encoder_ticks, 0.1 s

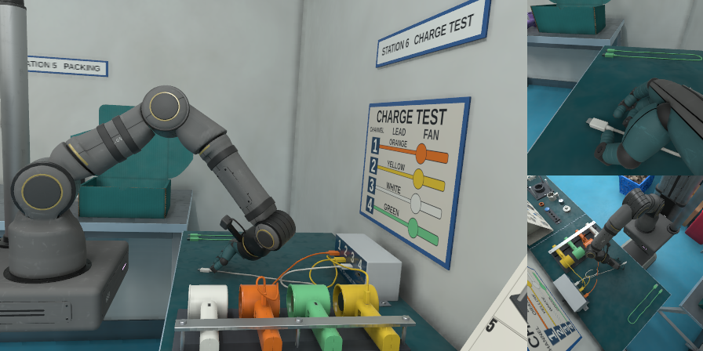R joints -10 48 -19 96 -127 -89 82, 375 93 14, -68 14 -72, 21 98 0, 11, tips 14 22 91, 14 56 92, 5 36 62. Torso joints 445. Base. Camera 345 -799 356, 15 98 -14, 99 -14 5
1932,2594,1828,3135,606,1040,2982,11,14,22,91,14,56,92,5,36,62,445,0,0,2048

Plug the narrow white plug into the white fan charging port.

1929,2588,1829,3151,610,1050,2977,11,14,23,90,14,56,92,5,36,62,445,0,0,2048
